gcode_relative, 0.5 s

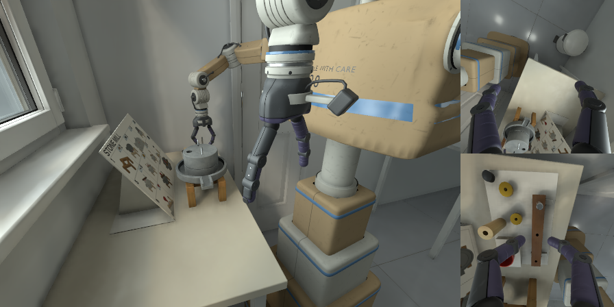R 277 -549 77, 0 1 -100, -99 12 0, 37, tips 0 -29 146, 0 25 146. L 369 159 297, 0 0 -100, 95 30 0, 126, tips 0 73 146, 0 -72 147. Base. Camera 560 390 469, -37 -83 -42, -91 42 -3

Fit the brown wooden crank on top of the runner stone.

T1 G91 G1 X-0.7 Y-0.7 Z-20.9 A0.0 B0.0 C0.0 S40.8
